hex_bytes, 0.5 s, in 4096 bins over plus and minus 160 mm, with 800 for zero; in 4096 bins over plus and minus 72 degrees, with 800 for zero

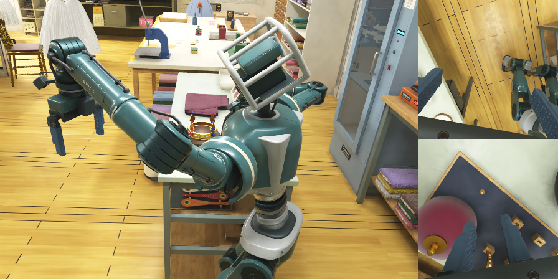R 185 718 1410, 0 100 1, -80 0 60, 32. L -288 413 726, 0 100 0, 49 0 87, 110. Base. Camera 870, 2 48 88, 100 -5 0

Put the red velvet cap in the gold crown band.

800800800800800800B698008008008008008000005317FA722
